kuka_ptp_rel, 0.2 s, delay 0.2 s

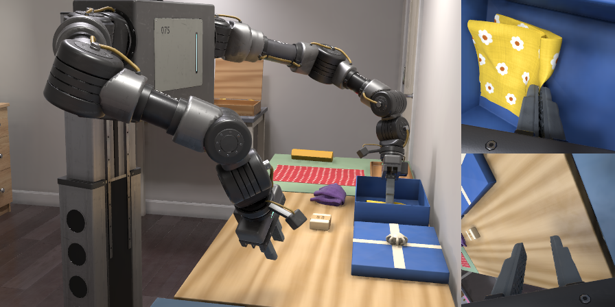R joints 80 55 -104 93 -43 24 -48, 514 -275 120, 0 64 -77, 0 -77 -64, 30. L joints 73 52 -101 69 -49 20 127, 565 406 42, 12 -43 -90, -25 86 -44, 2. Torso joints 781. Base. Camera 957 -1305 523, -45 87 -20, 89 47 1

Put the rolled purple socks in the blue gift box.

R: PTP_REL {A1 0.06, A2 0.00, A3 0.04, A4 0.21, A5 -0.04, A6 -0.18, A7 0.16}
L: PTP_REL {A1 -0.28, A2 0.34, A3 0.11, A4 -0.06, A5 0.44, A6 0.46, A7 -0.50}
L: GRIP(20.3)
